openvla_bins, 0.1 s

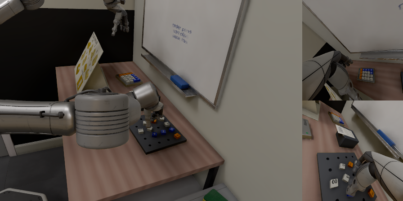R 1 102 932, -4 87 50, 37 -45 81, 12, tips 16 31 122, 18 72 124, 7 47 80, -10 44 71. L -160 -363 1100, -8 85 51, -38 45 -81, 104, tips 9 10 133, 25 -112 135, 6 -113 135, -11 -113 131. Base. Camera 1379, 8 -86 -51

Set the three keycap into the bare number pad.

127 131 130 128 128 128 31 128 128 128 128 128 128 128 128 128 128 128 128 128 128 128 128 128 128 255 128 128 128 128 128 128 128 128 128 128 128 128 128 128 128
